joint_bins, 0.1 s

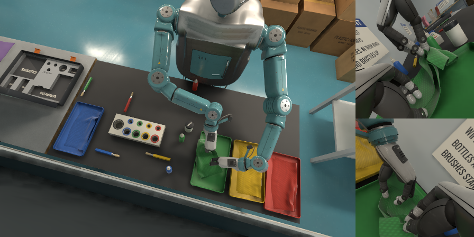R joints 82 -2 -88 77 37 -78 75, 544 91 90, 0 0 -100, 99 13 0, 0, tips 16 38 126, 20 50 125, 5 48 127. L joints 68 25 -64 40 122 -65 -85, 599 152 24, 0 -34 -94, -23 91 -33, 19, tips 15 -30 124, 21 -64 125, 4 -64 125. Torso joints 284. Base. Camera 805 -18 1003, -38 -8 -92, -24 97 2

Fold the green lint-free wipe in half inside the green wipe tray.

128 128 128 128 128 128 128 0 128 128 128 128 128 128 128 128 128 128 128 128 128 128 128 128 70 129 127 128 128 128 128 128 128 128 128 128 128 128
